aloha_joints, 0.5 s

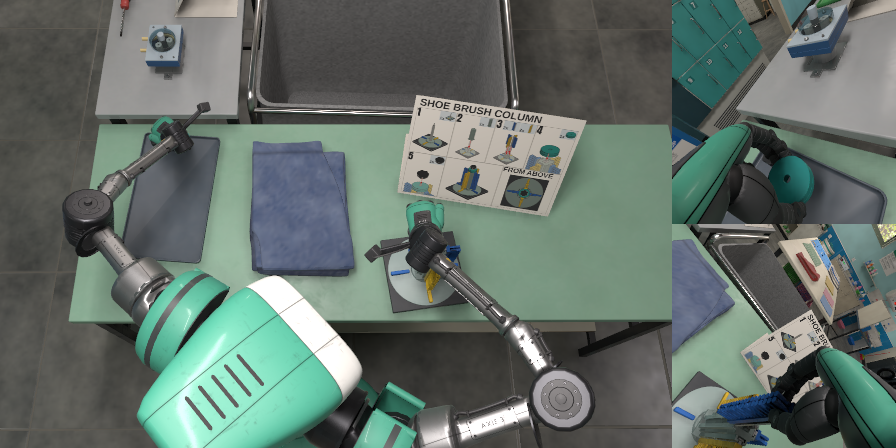R joints 127 45 -115 124 72 -57 46, 455 -79 318, 16 -19 -97, 81 58 2, 11, tips 15 32 124, 24 58 126, 7 59 125, -10 43 56, -22 42 51. L joints 68 79 -92 78 47 -56 104, 454 633 78, 14 -2 -99, -18 -98 0, 48, tips 16 -14 125, 24 -78 126, 7 -77 125, -10 -43 56, -22 -42 51. Torso joints 330. Base. Camera -36 -137 1531, 32 17 -93, 50 -86 1
[1.183, 1.378, -1.603, 1.362, 0.827, -0.974, 1.820, 0.50, 0.016, -0.014, 0.125, 0.024, -0.078, 0.126, 0.007, -0.077, 0.125, -0.010, -0.043, 0.056, -0.022, -0.042, 0.051, 2.218, 0.790, -2.012, 2.159, 1.258, -1.002, 0.802, 0.12, 0.015, 0.032, 0.124, 0.024, 0.058, 0.126, 0.007, 0.059, 0.125, -0.010, 0.043, 0.056, -0.022, 0.042, 0.051, 0.330, 0.000, 0.000, 0.000]

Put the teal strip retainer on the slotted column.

[1.184, 1.381, -1.602, 1.365, 0.827, -0.976, 1.818, 0.34, 0.018, -0.044, 0.118, 0.022, -0.060, 0.122, 0.007, -0.065, 0.122, -0.010, -0.043, 0.056, -0.021, -0.041, 0.051, 2.066, 0.804, -2.113, 2.188, 0.989, -0.893, 0.930, 0.00, 0.016, 0.042, 0.122, 0.023, 0.052, 0.124, 0.006, 0.055, 0.124, -0.010, 0.043, 0.056, -0.021, 0.041, 0.052, 0.329, 0.000, 0.000, 0.000]
